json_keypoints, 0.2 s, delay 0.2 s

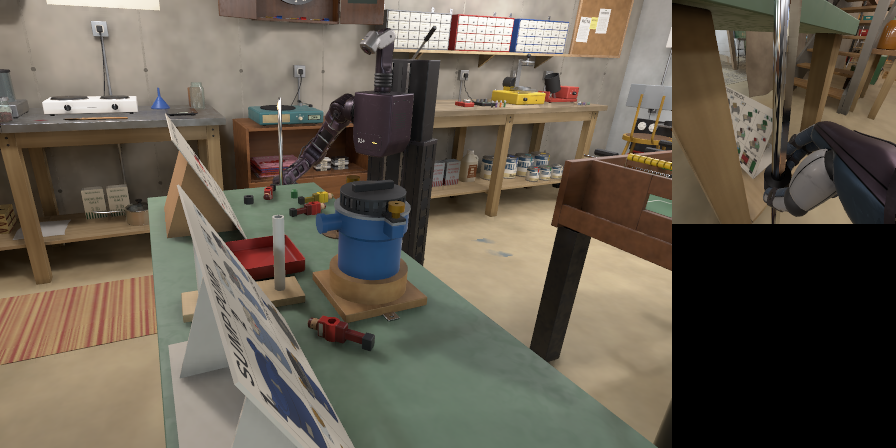R 371 -209 608, 4 59 -81, 100 -7 0, 23, tips 12 19 104, 20 55 105, 5 55 105, -8 36 47, -18 35 43. Base. Camera 1406 966 1245, -70 -61 -37, -66 75 3
{"arm": {"points": [365.9, -280.4, 705.1, 349.2, -208.0, 608.4, 392.5, -211.0, 608.4], "thumb": [12.5, 19.0, 104.5], "index": [19.7, 54.8, 104.9], "middle": [4.7, 55.2, 105.2], "ring": [-8.4, 36.0, 47.2], "little": [-18.1, 34.8, 42.6]}, "base": [0.0, 0.0, 0.000]}

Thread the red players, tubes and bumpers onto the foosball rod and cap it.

{"arm": {"points": [365.3, -280.7, 600.5, 356.1, -209.2, 503.5, 385.0, -211.3, 503.5], "thumb": [13.8, 34.1, 101.3], "index": [18.4, 46.2, 102.3], "middle": [4.7, 48.6, 103.0], "ring": [-8.8, 35.5, 46.8], "little": [-17.6, 34.1, 43.2]}, "base": [0.0, -0.1, 0.000]}
